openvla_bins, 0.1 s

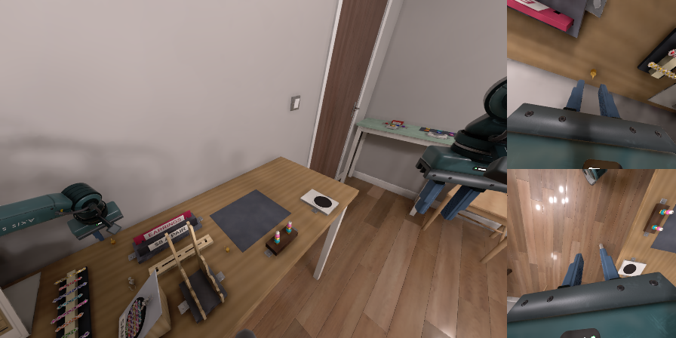R 360 80 335, 0 85 52, -92 -20 33, 31. L -495 218 572, -26 69 67, -62 41 -67, 27. Base. Camera 541, 0 -86 -52

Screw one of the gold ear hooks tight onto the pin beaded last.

128 128 128 128 128 128 74 128 130 129 128 128 128 63 128 128 128
